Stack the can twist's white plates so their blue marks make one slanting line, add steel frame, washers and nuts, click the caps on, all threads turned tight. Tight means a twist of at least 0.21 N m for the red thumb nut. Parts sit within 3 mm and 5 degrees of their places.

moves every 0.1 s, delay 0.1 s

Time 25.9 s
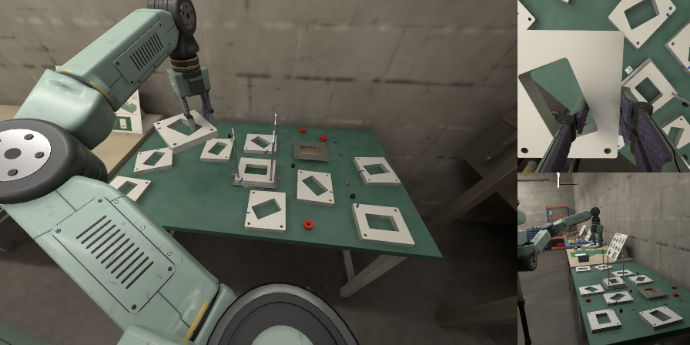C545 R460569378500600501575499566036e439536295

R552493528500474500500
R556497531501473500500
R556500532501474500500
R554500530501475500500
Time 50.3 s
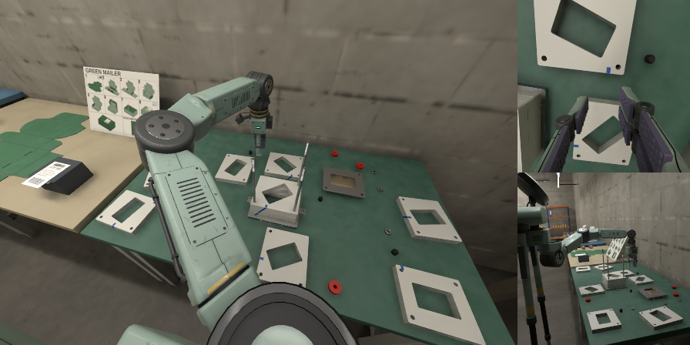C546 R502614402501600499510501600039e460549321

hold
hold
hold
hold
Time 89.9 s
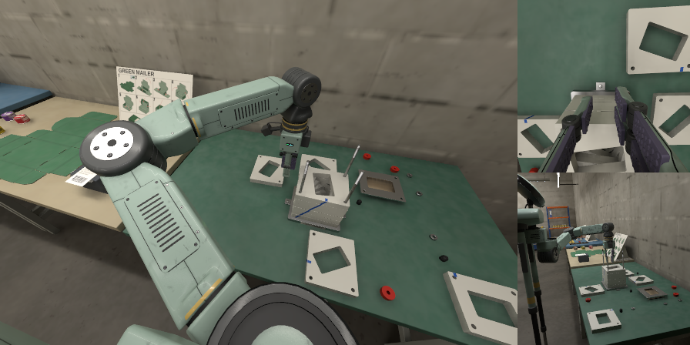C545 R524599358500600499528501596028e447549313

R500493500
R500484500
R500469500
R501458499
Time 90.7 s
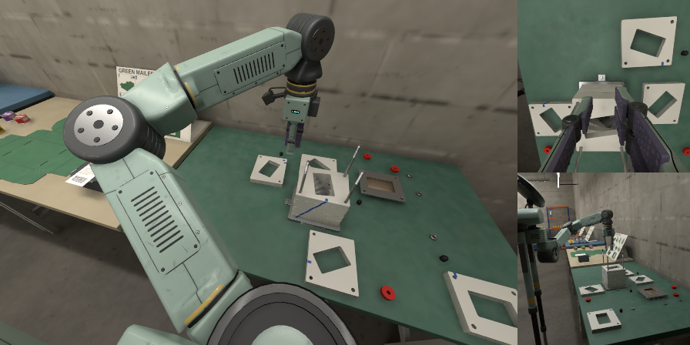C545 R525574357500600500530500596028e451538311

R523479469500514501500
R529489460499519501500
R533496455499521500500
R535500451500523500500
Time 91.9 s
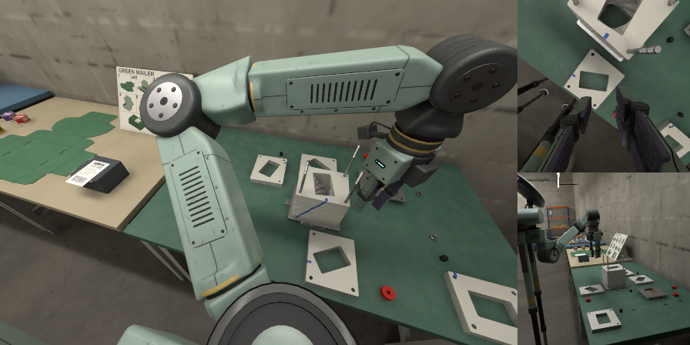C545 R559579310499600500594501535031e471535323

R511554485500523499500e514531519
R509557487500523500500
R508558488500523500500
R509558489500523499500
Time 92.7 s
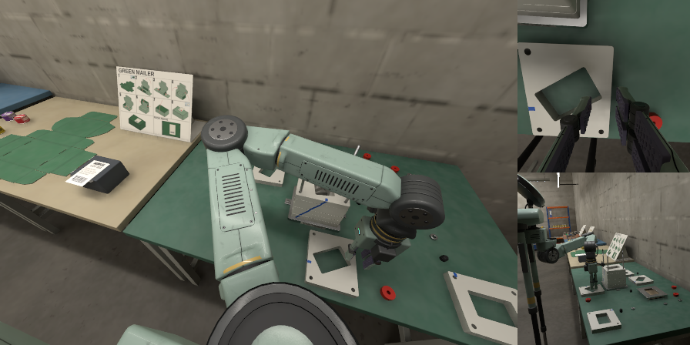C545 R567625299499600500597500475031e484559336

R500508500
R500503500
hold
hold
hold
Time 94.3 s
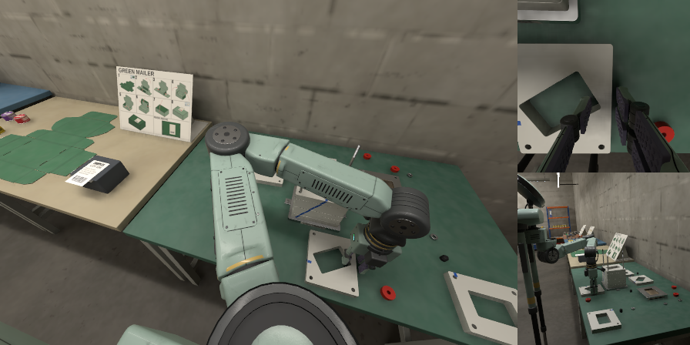C545 R567632299500600500596500473031e485563337

R500510499
hold
hold
R500502500500500500469
hold
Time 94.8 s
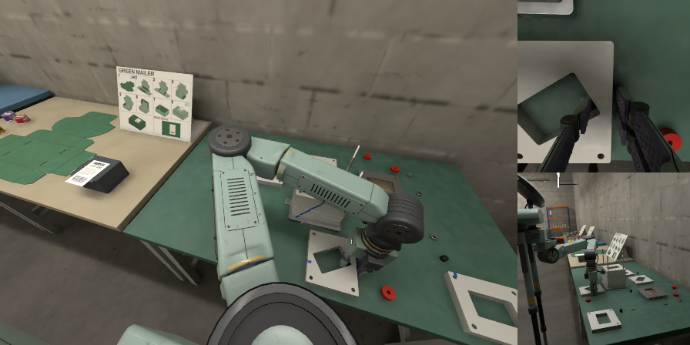C545 R567635299500600500596500473031e485565337

hold
hold
hold
hold
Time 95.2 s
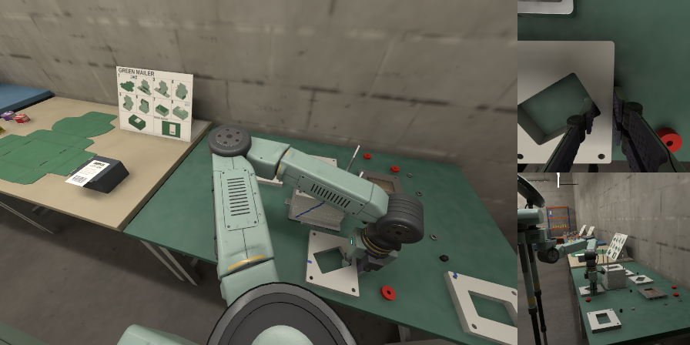C545 R567635299500600500596500473020e485565337

hold
hold
hold
hold
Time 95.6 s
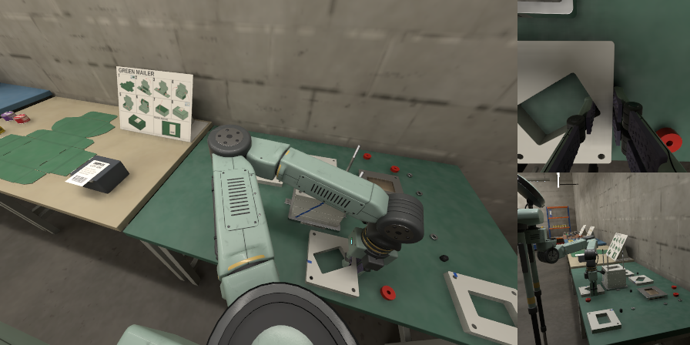C545 R567635299500600500596500473020e485565337

R500497500
R500491500
R499478501500499501500
R499467500500496501500
R500454500500491501500
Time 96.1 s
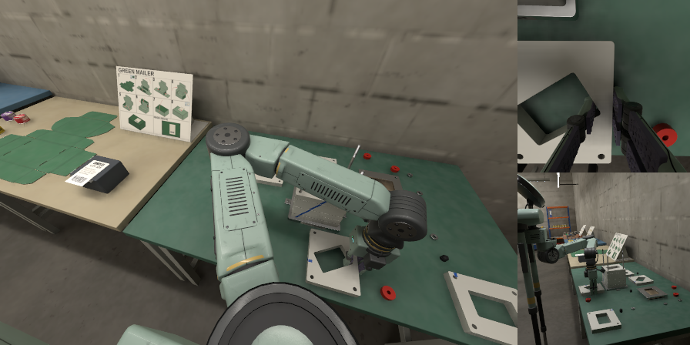C545 R567631299500600500596500474020e485563337

R500446500500485500500
R501440500500481500500e498469492
R500439500500479501500e500467490
R500438500500478501500e500464488
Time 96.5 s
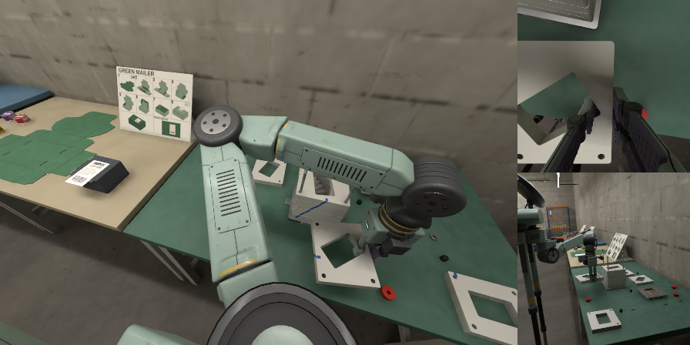C545 R567609299501600500600499493020e483551334

R500439501500477501500e498464486
R499441505500477500500
R498447510500477500500
R497457519500478501500
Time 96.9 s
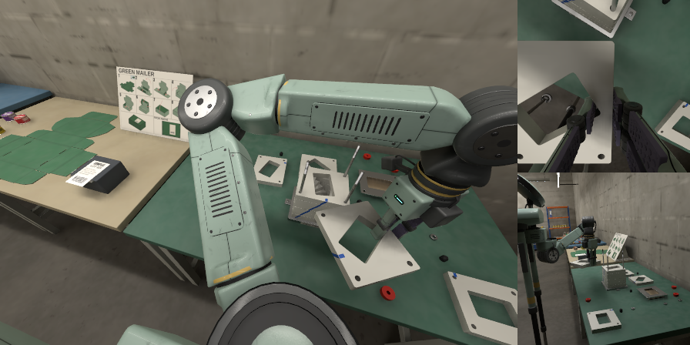C545 R566584300500600500596500526020e482537328

R495464527500478501500e496491493
R493473536500477500500e496505501
R492482543500478500500e493504500
R490489551500478501500e491499496
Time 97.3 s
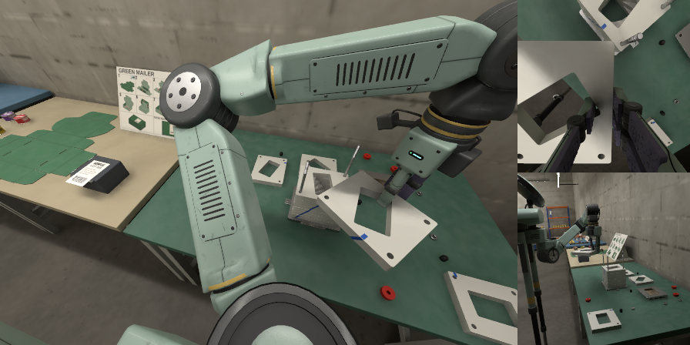C545 R564568310500600500583500556020e479532324

R489495557500478501500e491499496
R489499560501477500500e494500497
R488500561501477500500e497500499
R488500561501478501500
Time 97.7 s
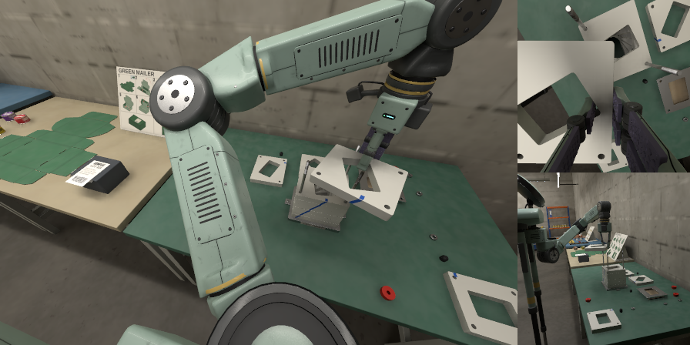C545 R560565333500600500560500580020e475532323

R489501559501479501500
R491504548501483500500
R493506533501488500500
R496507517501494500500
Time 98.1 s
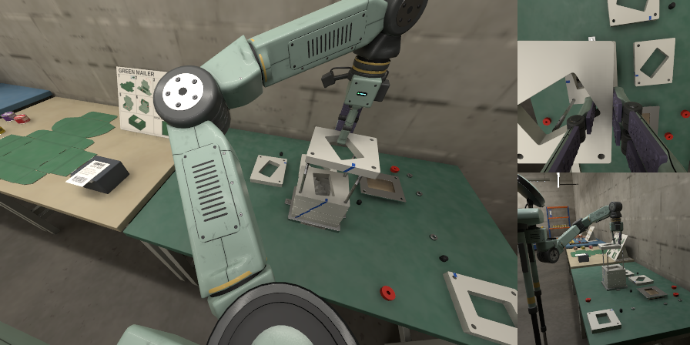C545 R556566357500600500534501594020e476533324

R500505506
R501503501
hold
hold
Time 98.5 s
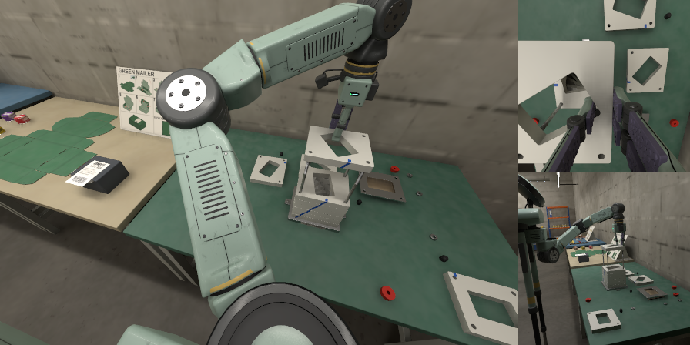C545 R555568362500600501529499596020e477533324

hold
R500499500499500501500
hold
R500499500499500500500
R500500499
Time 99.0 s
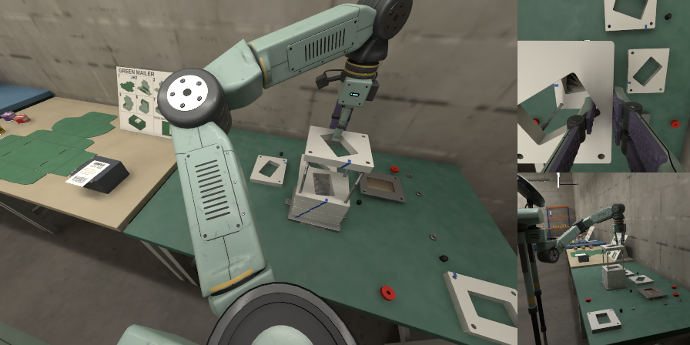C545 R555569362499600500529500596020e477533324

R500502500
R500504500
R500506500
R500506499
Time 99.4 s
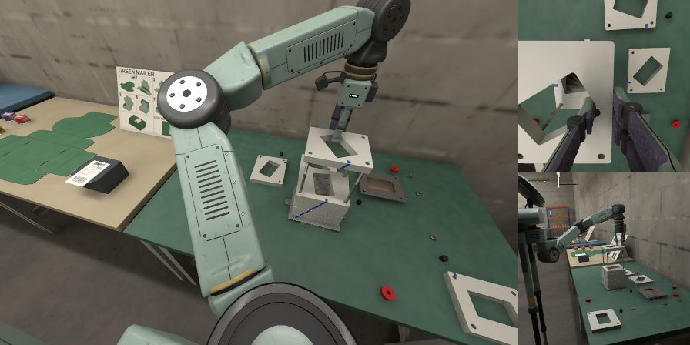C545 R555570362500600500529500596020e477534325

R500504500
R500502500499499500500
R500501500
hold
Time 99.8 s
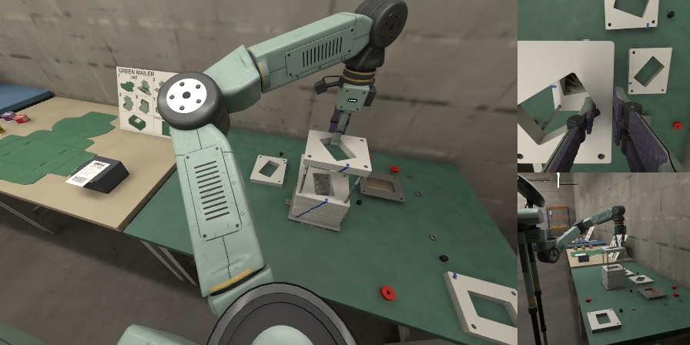C545 R555572362499600500528500596020e476535325

hold
hold
R500503500
R500508500
R499517500
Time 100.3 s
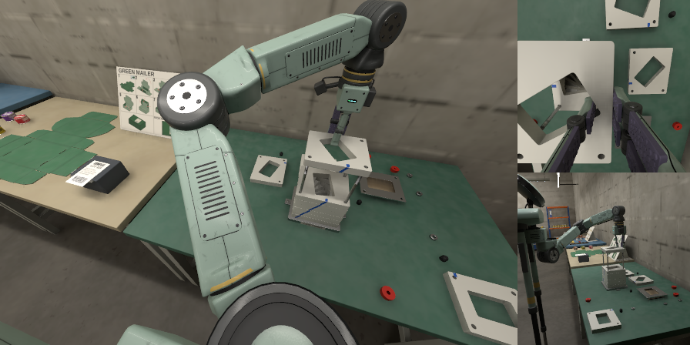C545 R555573362500600500528500596020e476535325

R499525500e495514505
R500533500
R500539500
R500540500
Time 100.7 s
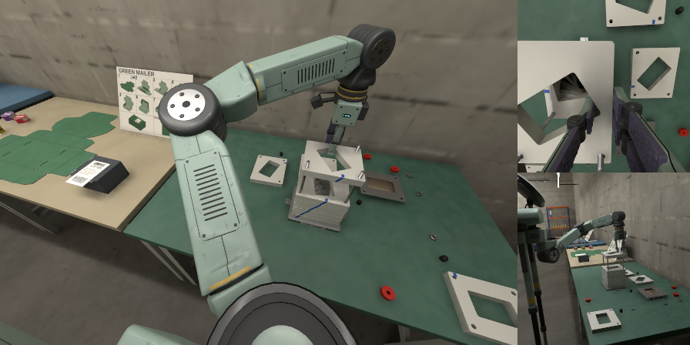C545 R555583362500600500528500596020e474540327

R500536500
R500528500
R500519500
R500511500
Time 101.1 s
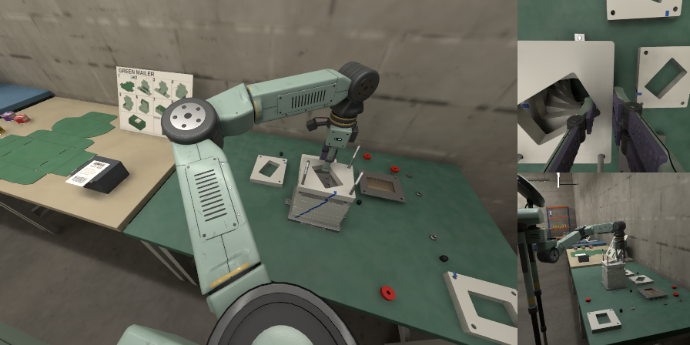C545 R555598362500600500528500596020e472547328

R500505500
R500501500
R499500500500500500510
R500500500500500501508
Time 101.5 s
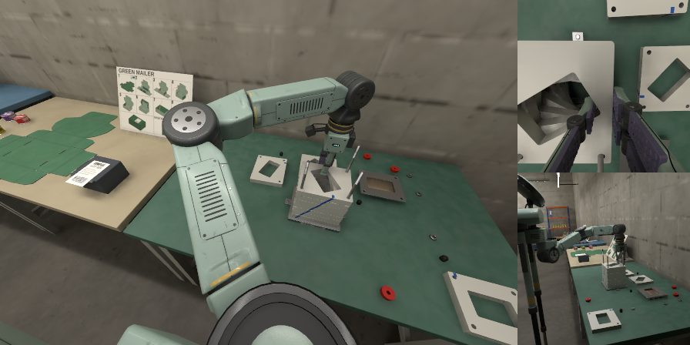C545 R555602362500600500528500596020e471548329

hold
R500500500499500500500
hold
hold
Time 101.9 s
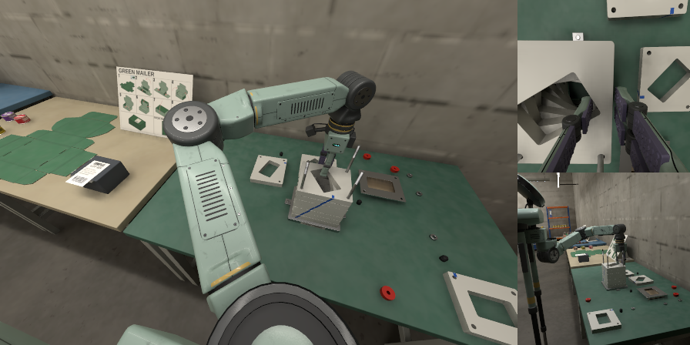C545 R555602362499600500528501596028e472548329

hold
R500495500
R500488500
R500477500
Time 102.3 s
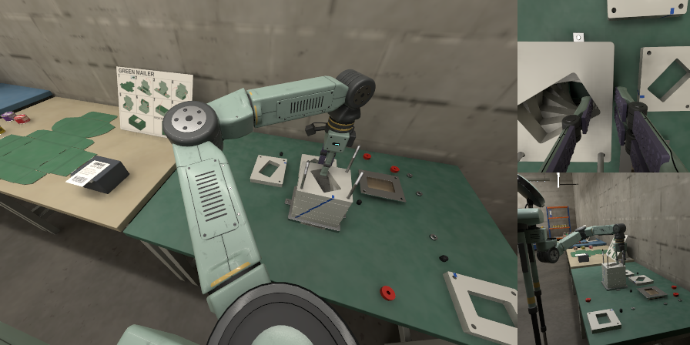C545 R555600362499600499528501596028e471548329

R501470500
R501473505e507490499
R503482513500500500507e510497503
R506503527
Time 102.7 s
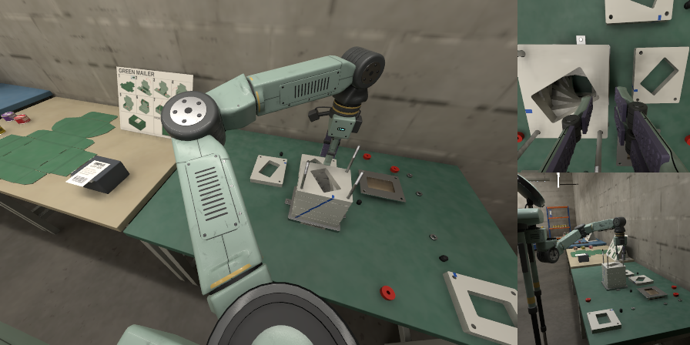C545 R555589363499600499528501596028e473543328

R508522539
R509534545
R510537548501499500500
R510538548
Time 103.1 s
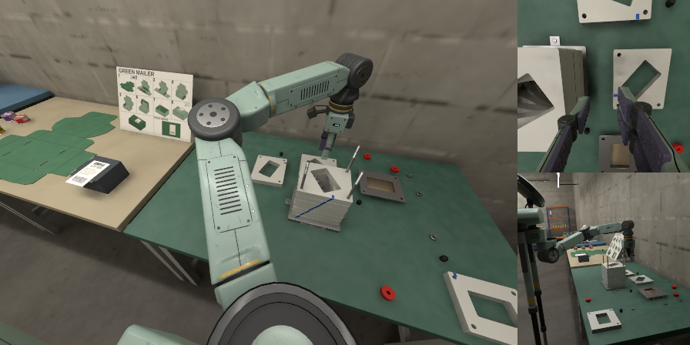C545 R559598379499600498528502596035e481548332

R510539549
R510539549502499499500
R510538548
R508537542
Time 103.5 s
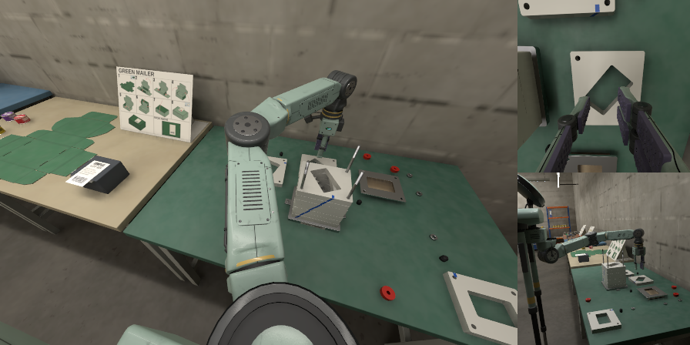C545 R563614400500600499526501596035e495558338

R507535534
R504527520
R502518509
R500508503
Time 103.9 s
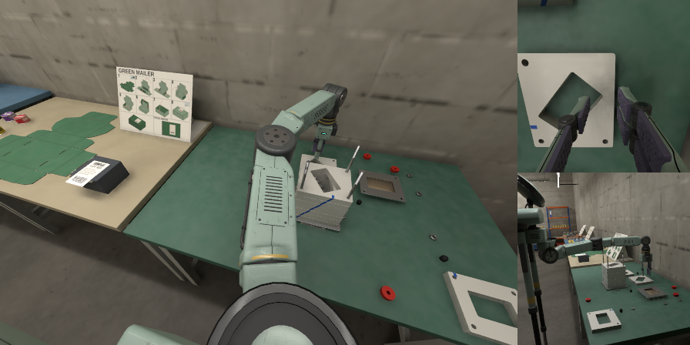C545 R565627411500600499526501596035e510567340

hold
hold
hold
hold
Re502489499
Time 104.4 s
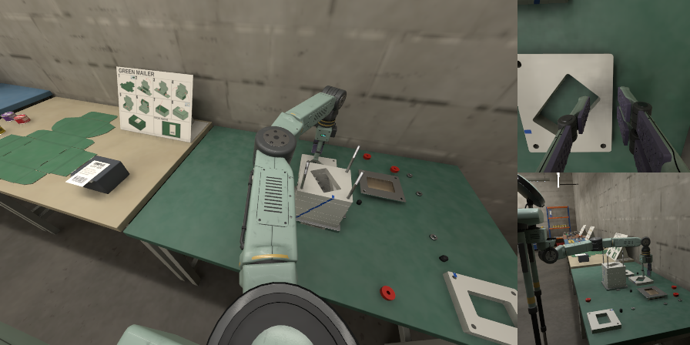C545 R565628412500600500526500596035e510568340

Re504482498
Re506480498
Re506483498
Re507484498
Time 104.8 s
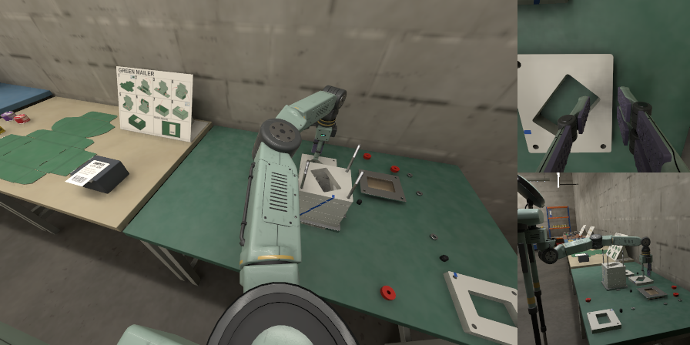C545 R565628412500600500526500596035e511562339

Re508484497
Re509485497
Re511485496
Re511486496
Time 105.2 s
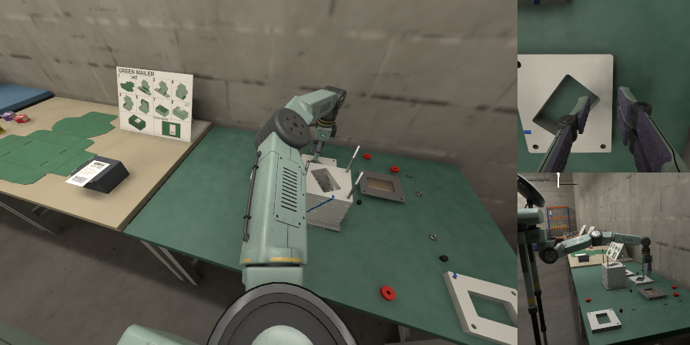C545 R565628412500600500526500596035e514555338

hold
hold
hold
R500503500
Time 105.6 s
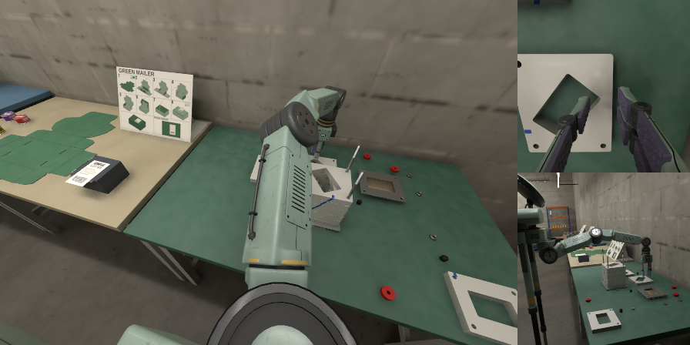C545 R565628412500600500526500596035e517551336

R500507500
R500513500500499500500e497511504
R500517500e495515505
R500515500e495513504
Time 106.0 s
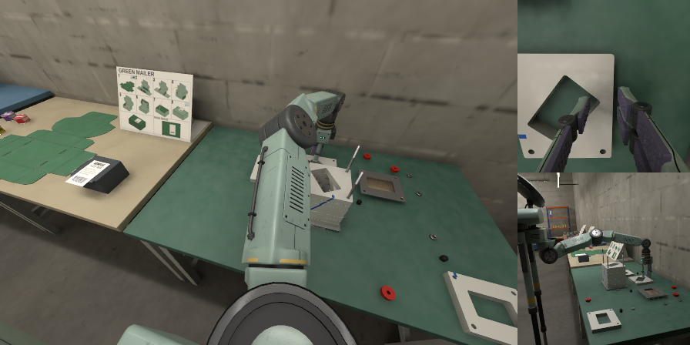C545 R565632412500600500526500597035e517553337

R500509500e497507502
R500504500e499504501
Re498502500
hold
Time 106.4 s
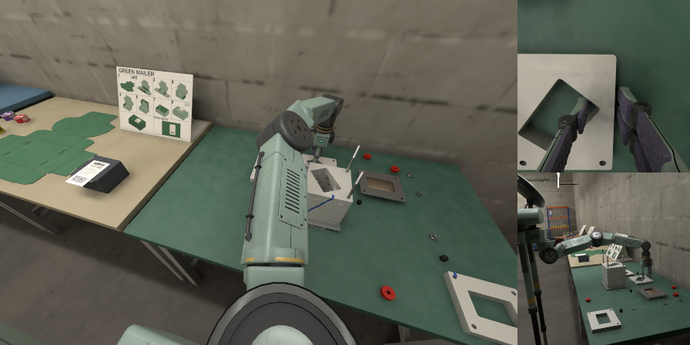C545 R565635412500600500525500597035e515557338

R500501500500500500465
hold
hold
hold
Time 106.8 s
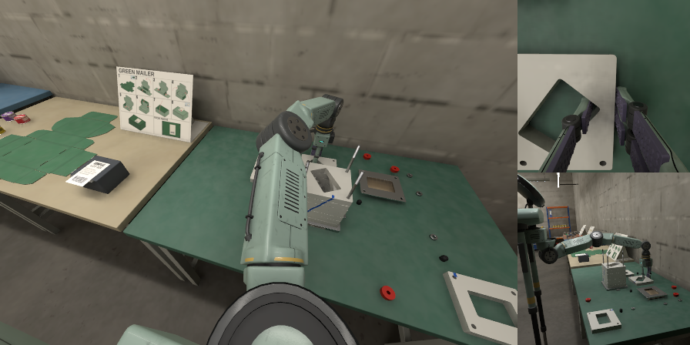C545 R565635412500600500525500597024e515558338

hold
hold
hold
hold
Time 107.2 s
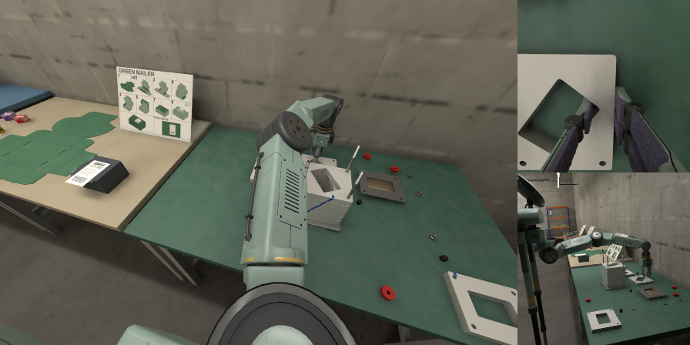C545 R565635412500600500525500597024e515558338

R500496500
R500490500
R500477499
R499465498e496488498
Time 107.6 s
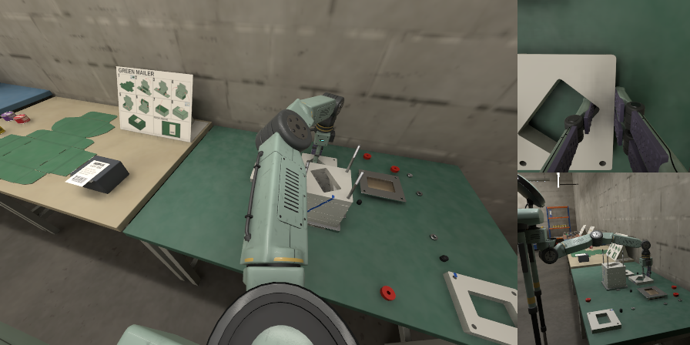C545 R565633411500600501526500597024e515557338

R498452494e493482497
R497444491
R497438488
R496438487e493476492
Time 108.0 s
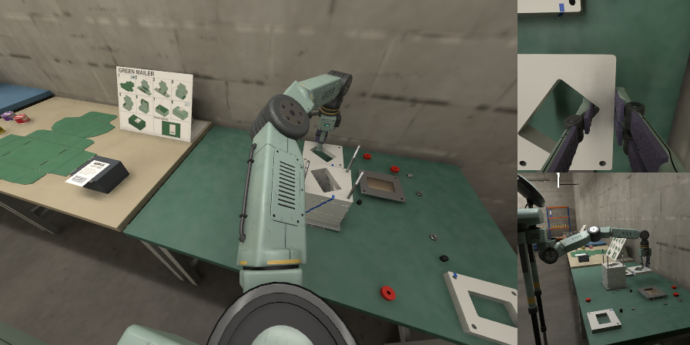C545 R564612409500600501525499597023e511548336

R497437487499501501500
R497439486
R499440484e500480490
R501444482e499484491
